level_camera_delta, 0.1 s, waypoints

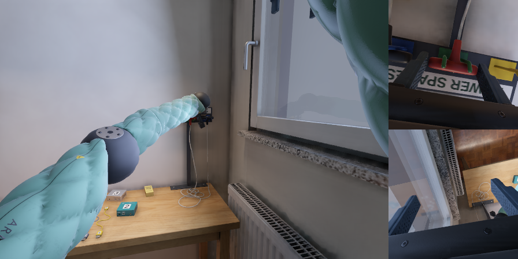R 269 -247 541, 0 100 0, -97 0 -23, 110. L -19 76 1011, -22 40 89, -97 -1 -23, 75. Camera 1285, 0 14 99, 100 0 0

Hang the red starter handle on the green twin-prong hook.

R501500500500500500500 L501502500500500500509
